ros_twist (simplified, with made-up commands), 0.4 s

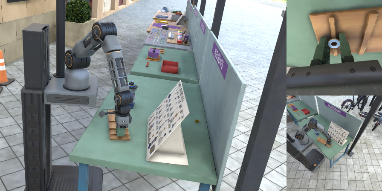R 317 -341 878, -1 0 -100, -15 99 0, 23. Base. Camera 227 -1645 1617, 13 92 -37, 99 -10 11

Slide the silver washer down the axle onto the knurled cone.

twist: {linear: {x: 0.021, y: 0.113, z: 0.110}, angular: {x: 0.00, y: 0.00, z: 0.31}}
gripper: {position: 0.018}
cmd_vel: {linear: {x: 0.000, y: 0.000}, angular: {z: 0.000}}
